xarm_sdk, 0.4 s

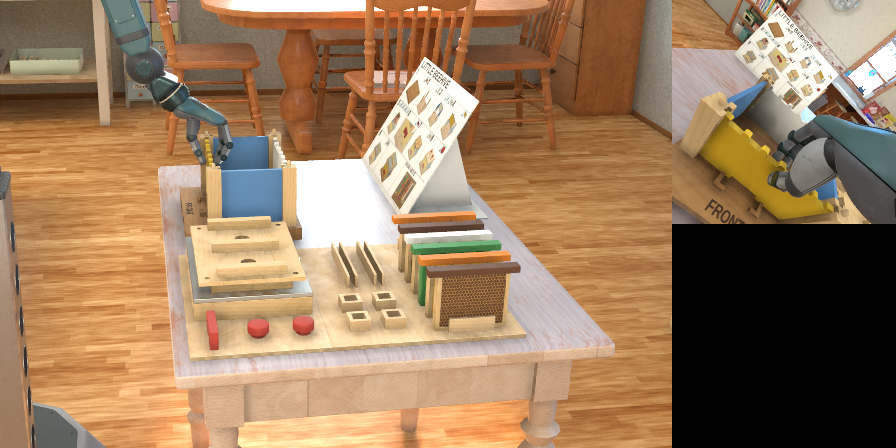R 36 -526 139, -3 -6 -100, -3 -100 6, 13, tips 14 32 124, 24 60 125, 7 60 126. Base. Camera -2007 -375 804, 91 -19 -37, -19 -98 2
arm.set_servo_cartesian([35.8, -525.5, 138.9, 176.8, 1.8, -2.0])
arm.set_gripper_position(119)
arm.move_thumb(14.3, 31.6, 124.5)
arm.move_index(23.8, 59.9, 125.2)
arm.move_middle(6.5, 60.2, 125.8)
base.move(0.0, 0.0, 0.0)

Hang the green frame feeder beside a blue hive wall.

arm.set_servo_cartesian([35.7, -525.7, 145.9, 176.7, 1.7, -2.0])
arm.set_gripper_position(162)
arm.move_thumb(15.1, 29.7, 124.6)
arm.move_index(23.9, 64.1, 125.3)
arm.move_middle(6.5, 63.1, 125.0)
base.move(-0.1, 0.0, 0.0)
